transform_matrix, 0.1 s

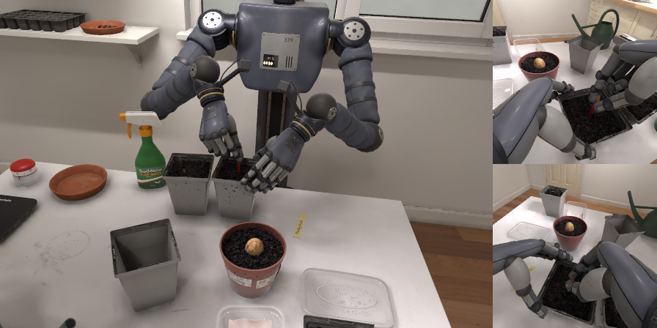R 571 -61 167, 3 49 -87, 100 -5 0, 0, tips 15 38 124, 16 55 126, 6 44 73, -10 40 65, -21 39 59. L 574 -27 133, -6 -67 -74, -100 9 0, 96, tips 16 12 122, 21 -107 124, 4 -108 124, -13 -102 121, -28 -101 104. Camera 1265 40 584, -84 -10 -53, -14 99 3
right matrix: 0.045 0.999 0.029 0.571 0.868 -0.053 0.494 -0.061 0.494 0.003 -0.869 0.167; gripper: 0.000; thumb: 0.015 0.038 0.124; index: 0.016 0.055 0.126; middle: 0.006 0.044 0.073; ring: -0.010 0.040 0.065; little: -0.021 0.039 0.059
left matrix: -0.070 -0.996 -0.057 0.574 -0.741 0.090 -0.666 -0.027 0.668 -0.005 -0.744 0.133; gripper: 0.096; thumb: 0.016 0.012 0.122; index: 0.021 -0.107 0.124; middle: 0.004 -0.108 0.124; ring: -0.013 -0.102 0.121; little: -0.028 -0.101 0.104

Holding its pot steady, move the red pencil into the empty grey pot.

right matrix: 0.045 0.999 0.029 0.571 0.868 -0.053 0.494 -0.061 0.495 0.004 -0.869 0.190; thumb: 0.017 0.048 0.120; index: 0.018 0.045 0.121; middle: 0.006 0.044 0.071; ring: -0.010 0.040 0.063; little: -0.021 0.039 0.056
left matrix: -0.067 -0.996 -0.061 0.573 -0.742 0.091 -0.665 -0.027 0.668 0.001 -0.745 0.133; gripper: 0.089; thumb: 0.016 0.004 0.124; index: 0.020 -0.100 0.126; middle: 0.004 -0.105 0.125; ring: -0.013 -0.103 0.122
